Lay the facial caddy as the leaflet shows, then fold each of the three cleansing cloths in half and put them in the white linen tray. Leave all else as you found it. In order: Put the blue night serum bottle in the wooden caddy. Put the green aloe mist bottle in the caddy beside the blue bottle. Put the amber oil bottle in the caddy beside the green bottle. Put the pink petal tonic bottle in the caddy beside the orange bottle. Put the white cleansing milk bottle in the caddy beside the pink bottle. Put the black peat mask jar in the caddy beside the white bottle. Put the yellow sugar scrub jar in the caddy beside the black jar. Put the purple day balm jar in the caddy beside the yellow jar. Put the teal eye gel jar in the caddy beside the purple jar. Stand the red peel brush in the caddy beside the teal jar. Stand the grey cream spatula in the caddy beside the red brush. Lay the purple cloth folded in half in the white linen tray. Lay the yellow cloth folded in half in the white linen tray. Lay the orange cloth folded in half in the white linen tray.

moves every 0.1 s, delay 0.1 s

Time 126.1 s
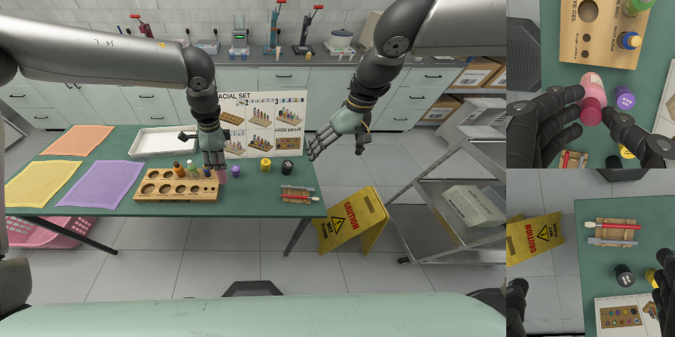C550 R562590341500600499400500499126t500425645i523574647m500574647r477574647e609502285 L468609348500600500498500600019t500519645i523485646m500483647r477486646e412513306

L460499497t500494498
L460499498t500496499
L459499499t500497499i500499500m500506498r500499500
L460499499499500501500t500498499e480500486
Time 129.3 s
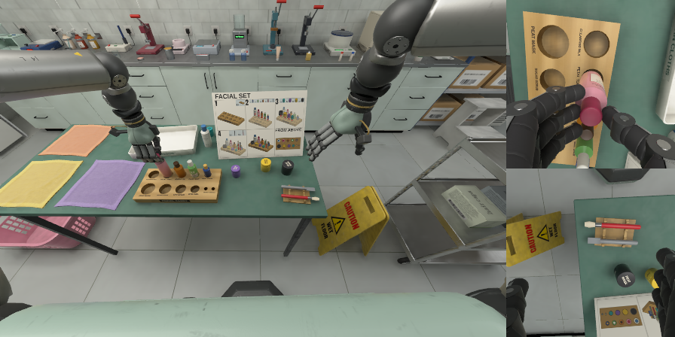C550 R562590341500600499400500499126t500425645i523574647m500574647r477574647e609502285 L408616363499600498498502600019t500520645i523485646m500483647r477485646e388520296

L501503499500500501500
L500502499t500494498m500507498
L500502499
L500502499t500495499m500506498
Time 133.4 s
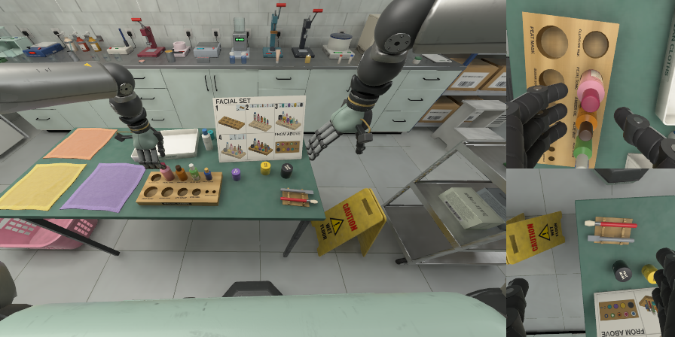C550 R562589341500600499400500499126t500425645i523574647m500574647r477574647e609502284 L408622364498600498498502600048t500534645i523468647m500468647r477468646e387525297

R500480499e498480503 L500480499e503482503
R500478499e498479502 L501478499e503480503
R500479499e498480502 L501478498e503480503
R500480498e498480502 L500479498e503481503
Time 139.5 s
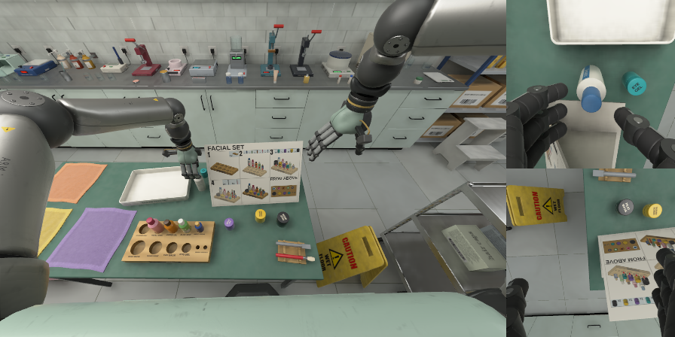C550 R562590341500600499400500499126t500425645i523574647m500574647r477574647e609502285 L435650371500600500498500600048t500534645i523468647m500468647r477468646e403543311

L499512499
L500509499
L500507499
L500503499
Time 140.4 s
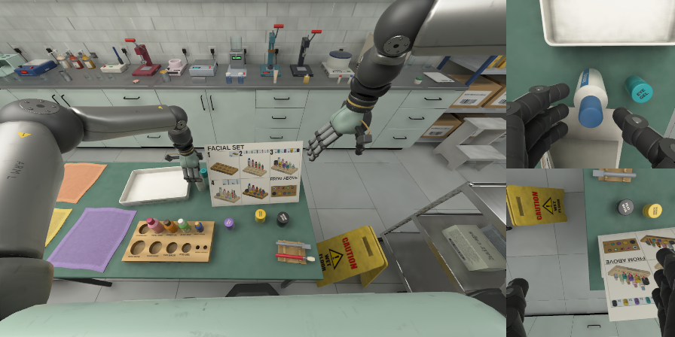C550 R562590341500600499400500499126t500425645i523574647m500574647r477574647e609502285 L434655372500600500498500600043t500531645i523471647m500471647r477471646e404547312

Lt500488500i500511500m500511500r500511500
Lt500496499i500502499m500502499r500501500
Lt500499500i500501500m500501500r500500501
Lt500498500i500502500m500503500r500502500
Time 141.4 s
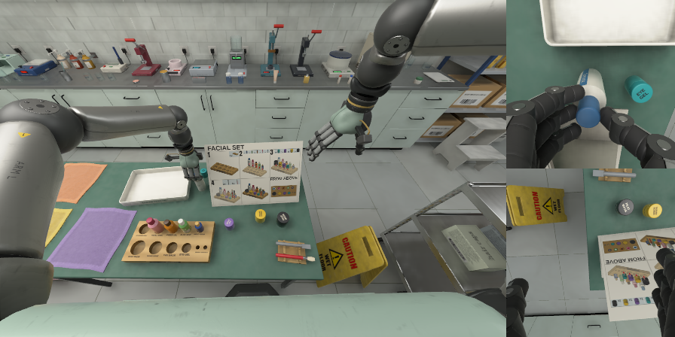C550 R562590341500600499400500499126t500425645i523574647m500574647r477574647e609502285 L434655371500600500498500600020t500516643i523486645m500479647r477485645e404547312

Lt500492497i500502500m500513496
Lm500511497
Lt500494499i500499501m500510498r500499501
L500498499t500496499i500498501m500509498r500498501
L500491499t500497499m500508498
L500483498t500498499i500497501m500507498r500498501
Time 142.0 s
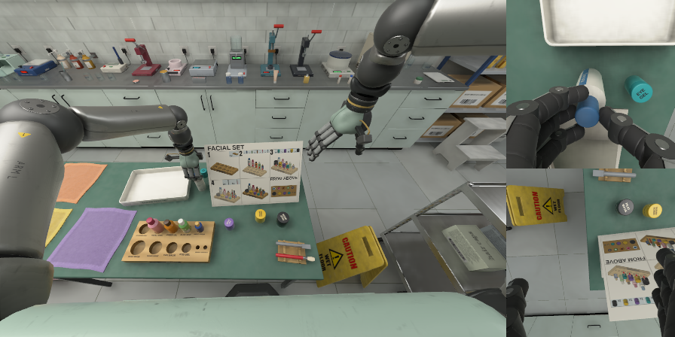C550 R562590341500600499400500499126t500425645i523574647m500574647r477574647e609502285 L434655372500600500498500600020t500516644i523489645m500479647r477487645e404547312

L499474498t500499500i500497501r500497501
L498470496t500499500i500497501m500506498r500497501
L492469491t500499500
L485473484
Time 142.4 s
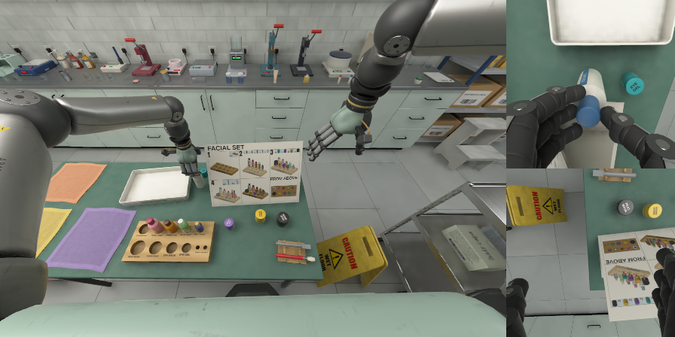C550 R562590341500600499400500499126t500425645i523574647m500574647r477574647e609502284 L434646371500600500498500600021t500518645i523486646m500480647r477485646e402541311

L478484478t500499499i500499500m500504499r500499500
L474493474
L471499473m500505498
L471500474499500500500t500496499i500501500m500506498e476498481
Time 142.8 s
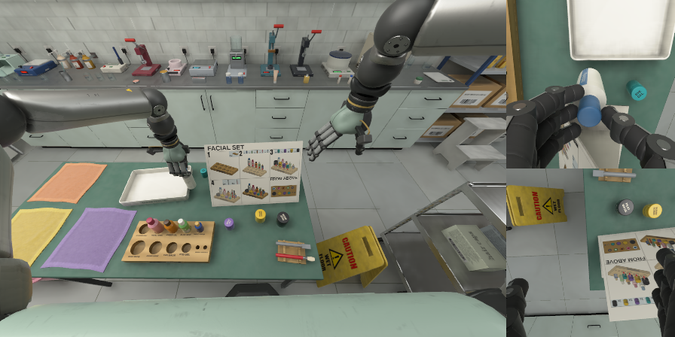C550 R562590341500600499400500499126t500425645i523574647m500574647r477574647e609502285 L425638363500600500498500600021t500519645i523484646m500480647r477484646e391536303

L471500475t500493498i500502499m500507498r500502499e479496481
L471499476t500491497i500503499m500508498r500503499e479499480
L471499476499500500500t500492497e478501478
L470500475t500494498
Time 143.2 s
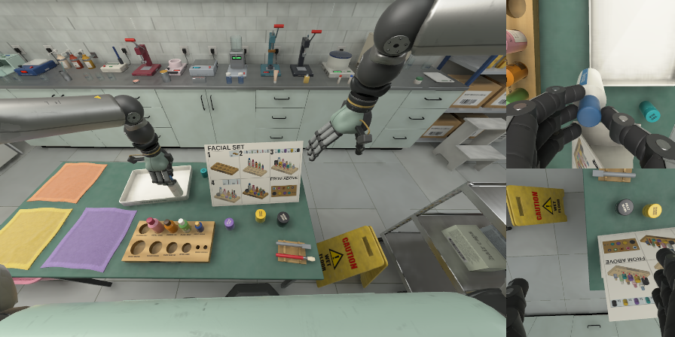C550 R562590341500600499400500499126t500425645i523574647m500574647r477574647e609502285 L413639353500600500498500600020t500518645i523486645m500480647r477485645e379535293

L471500476t500496499m500507498
L471500476499500500500t500497499i500499500r500499500
L471499476
L472499475t500498500i500499501r500499501
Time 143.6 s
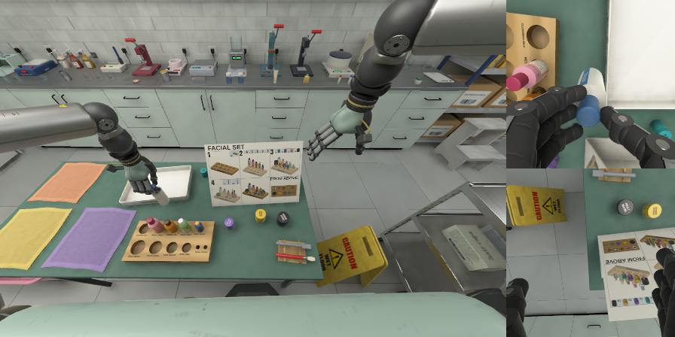C550 R562590341500600499400500499126t500425645i523574647m500574647r477574647e609502285 L399639343500600499498501600020t500517645i523487645m500480647r477486645e370536283

L475500472i500499501r500499501
L480501470m500508498
L487502466t500497499m500506498
L494502465t500497499m500505499
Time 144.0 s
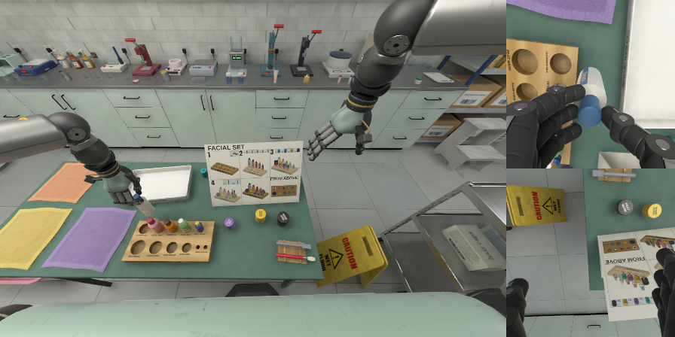C550 R562590341500600499400500499126t500425645i523574647m500574647r477574647e609502285 L388640331500600498498502600021t500519645i523485646m500481647r477485646e362539269

L498505467t500498499i500499500m500504499r500499500
L500507474
L500510482499500500500m500504499
L500510491t500498499
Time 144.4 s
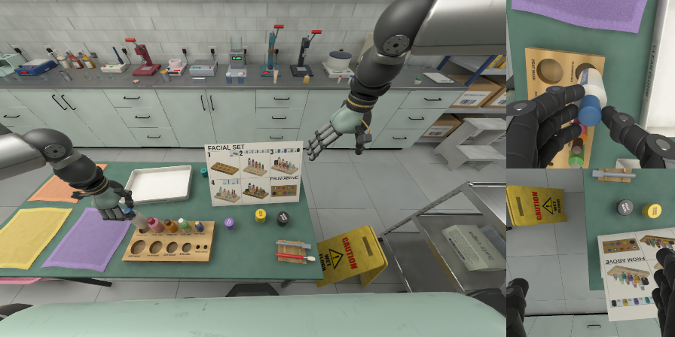C550 R562590341500600499400500499126t500425645i523574647m500574647r477574647e609502285 L386642318500600498498502600021t500519645i523485646m500480647r477484646e357544257

L501506496
hold
Lm500505498
Lt500497499
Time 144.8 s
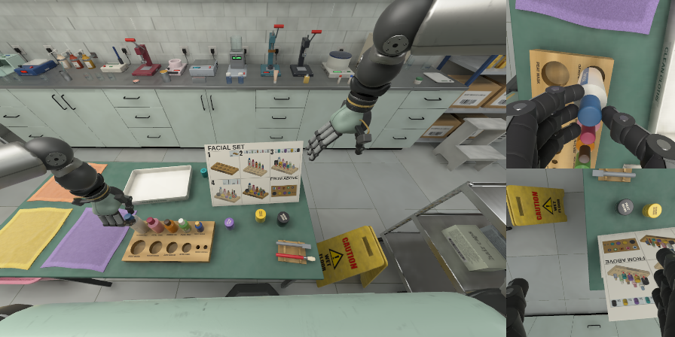C550 R562590341500600499400500499126t500425645i523574647m500574647r477574647e609502285 L386645316500600498498503600021t500519645i523485646m500480647r477484646e356546256

Lt500496499i500501500r500501500
L500499500501500500500
L500500501t500495499m500505499
L500500501502500501500t500496499e499505499
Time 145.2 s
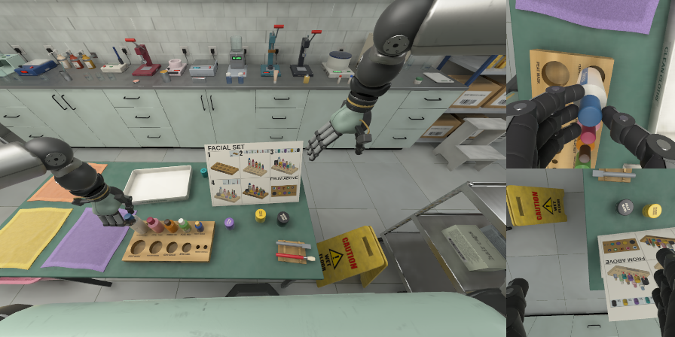C550 R562590341500600499400500499126t500425645i523574647m500574647r477574647e609502285 L386645316500600498498502600021t500519645i523485646m500481647r477484646e356546256

L500500500t500497499m500505499
L500501499t500498499i500499500m500505499r500499500
L501501499
L501502499t500499499m500504498
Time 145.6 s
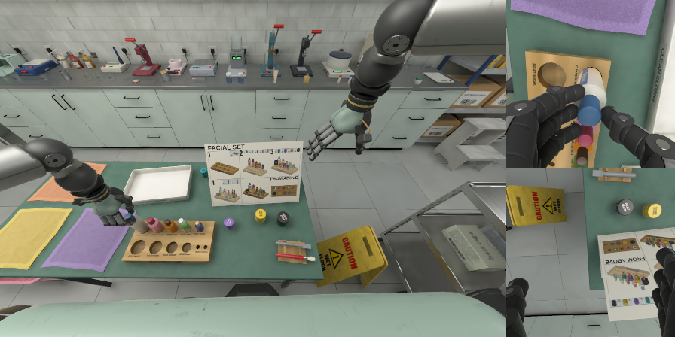C550 R562590341500600499400500499126t500425645i523574647m500574647r477574647e609502285 L385646317500600500498500600021t500519645i523485646m500480647r477484646e356547255

L501502499
L501502499
L501502499t500496499i500501500m500505499r500501500
L501501499t500492498i500502500m500507499r500502500
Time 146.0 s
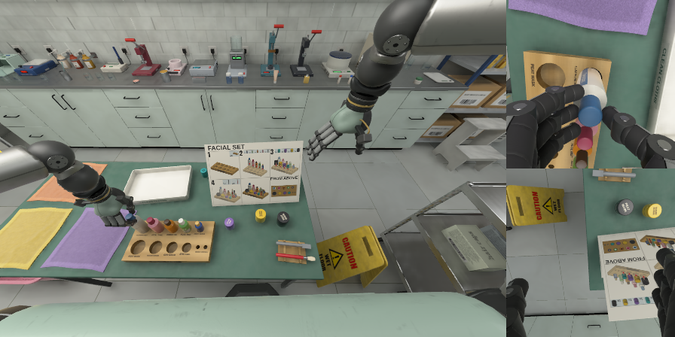C550 R562590341500600499400500499126t500425645i523574647m500574647r477574647e609502285 L385648317500600500498500600021t500520645i523484646m500481647r477484646e356548256

Lt500491497i500503499m500507498r500503499
Lt500493498
Lt500496499i500501500m500506498r500501500
Lt500497499i500499500r500499500
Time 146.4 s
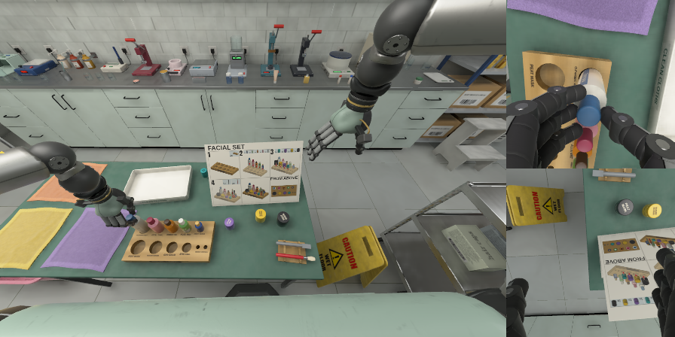C550 R562590341500600499400500499126t500425645i523574647m500574647r477574647e609502285 L385648317500600500498500600020t500518645i523487646m500480647r477486646e356548256

Lt500498500m500506499r500498501
Lt500499500i500498501m500505499
L500498500499500500500
L500500500498500500500r500499500
L501503500i500499500
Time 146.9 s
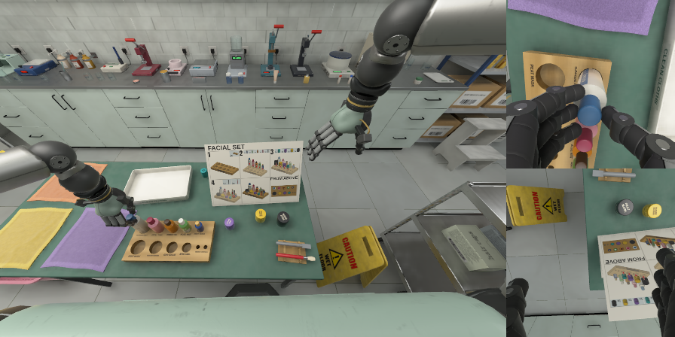C550 R562590341500600499400500499126t500425645i523574647m500574647r477574647e609502285 L385648317500600499498501600021t500519645i523485647m500480648r477484646e356547257

L501505499m500504499r500499500
L501505498
L501505498
L501504499
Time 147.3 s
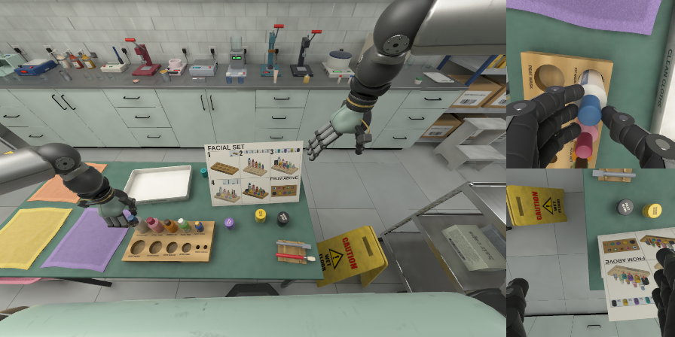C550 R562590341500600499400500499126t500425645i523574647m500574647r477574647e609502285 L385651317500600498498502600021t500519646i523484646m500480648r477484646e357548258

L501503499t500499499m500502499
Lt500501500m500501500
Lm500499500
Lt500501500i500499500r500499500
Lt500502500i500498500m500499500r500498500
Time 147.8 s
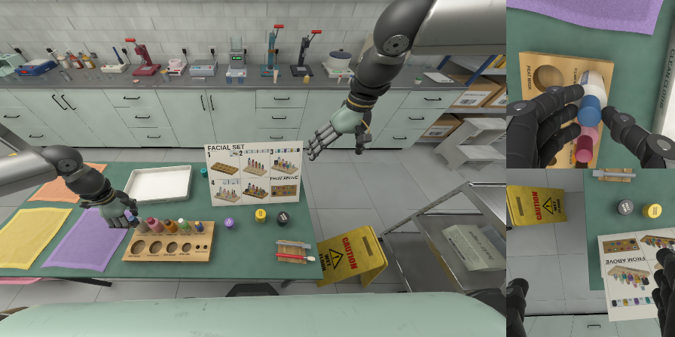C550 R562590341500600499400500499126t500425645i523574647m500574647r477574647e609502285 L385652317500600498498502600023t500520645i523484646m500479648r477483646e357548259

Li500497500m500498500r500497500
Lt500505500i500494500m500495500r500494500
Lt500508500i500491500m500494499r500491500
Lt500510500i500489500m500492499r500489500
Lt500511499i500489500m500491499r500488500
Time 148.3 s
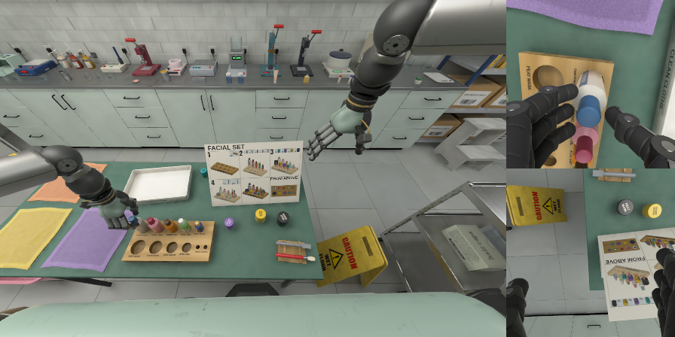C550 R562590341500600499400500499126t500425645i523574647m500574647r477574647e609502285 L385652317500600498498502600034t500525645i523477646m500474647r477476646e357548259

Li500492500r500493500
Lm500497500
Lt500502500m500499500
hold
hold
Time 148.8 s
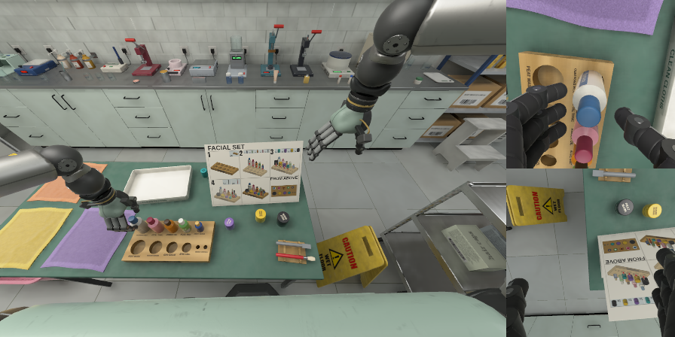C550 R562590341500600499400500499126t500425645i523574647m500574647r477574647e609502285 L385652317500600498498502600050t500535645i523467647m500467647r477468646e357548259

hold
R509501496500495500500t500503500i500497500m500497500r500497500 L500491499
R517502492500490500500t500507500i500493500m500493500r500493500 L501481499
R522502490500487500500t500509500i500491500m500491500r500491500e511498487 L505474499
R524502490500484500500t500510500i500490500m500490500r500490500e509494485 L511471499
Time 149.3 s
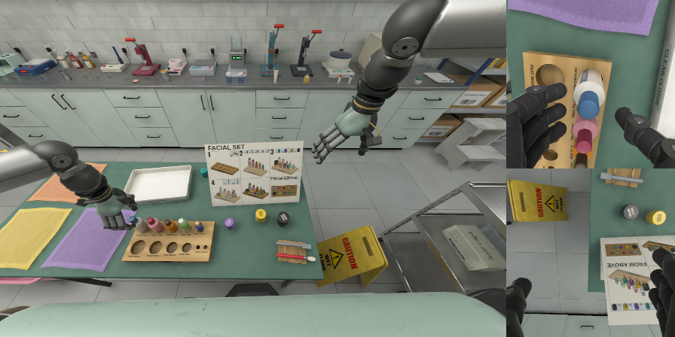C550 R566591339500600499401500489121t500430645i523568647m500568647r477568647e612502283 L386647317500600498498502600050t500535645i523467647m500467647r477468646e357548257

R523503491500483500500t500509500i500490500m500490500r500490500e509497486 L524477499
R522503492500483500500t500508500i500489500m500489500r500489500 L536485500t500502500i500498500m500498500r500498500
R520503492500483500500t500506499i500489499m500489499r500489499 L543493501499499500500t500505500i500494500m500495500r500494500
R519502492500483500500t500506499i500489499m500489499r500489499 L545498501500497500500t500509500i500491500m500492500r500491500
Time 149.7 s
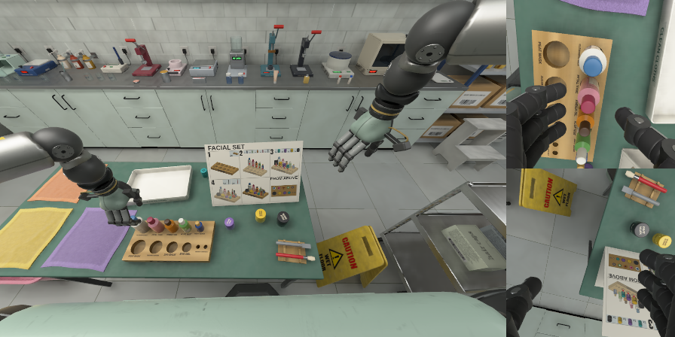C550 R576592336500600499407500464098t500440646i523555647m500555647r477555647e616502277 L397639317500600498498502600051t500535645i523466646m500466647r477467646e357545260

R519502492501483500500t500507499i500489500m500489500r500489500e506498488 L546499501500495500500t500511500i500489500m500489500r500489500
R518502492501483500500t500508499i500489500m500489500r500489500e503494488 L545499500500494499500t500509500r500491500
R517501492500484500500t500509500i500489500m500489500r500489500 L544500500500494499500t500506500i500495500
R516501492500484500500t500510500i500489500m500489500r500489500 L544500500500493500500
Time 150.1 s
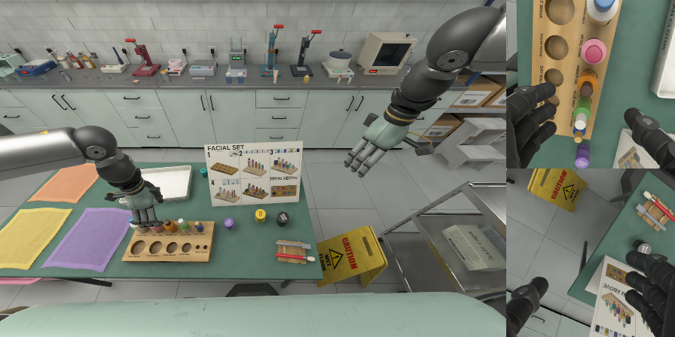C550 R583594333500600500419500441077t500447645i523542646m500542646r477542646e619501270 L416639318500600498490502600072t500545645i523456647m500456647r477456646e363542273

R517501493500483499500t500510500i500489500m500489500r500489500 L545500500500492500500e525493536
R517502493500483499500t500510500i500489500m500489500r500489500 L545499501501492500500
R517502492500483500500t500510500i500495500m500495500r500495500 L545500500501491500500
R517502492500483500500t500510500i500495500m500495500r500495500e504498490 L545500500500491499500
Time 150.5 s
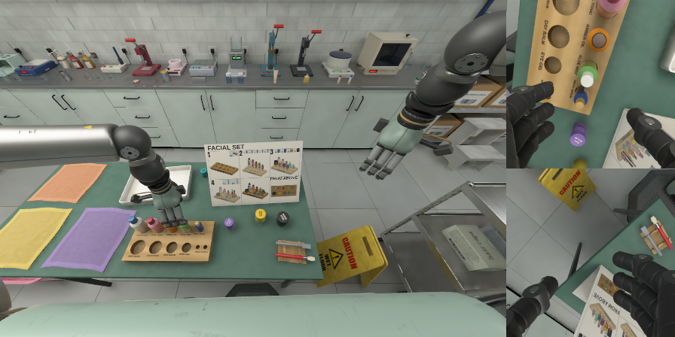C550 R591594330500600499437500422054t500458645i523530647m500530647r477530647e622502266 L436639318499600498478501598075t500547645i523455647m500455647r477454646e374539288

R517501492500483500500t500511500e500493490 L544500501500491499500
R516501492501483500500t500502500i500498500m500498500r500498500e501495490 L544502501501491500500
R517501492501483499500t500512498i500493499m500493499r500493499e504500490 L544504502501491500500
R518502492500483499500t500502500i500499500m500499500r500499500 L543505503500490499500
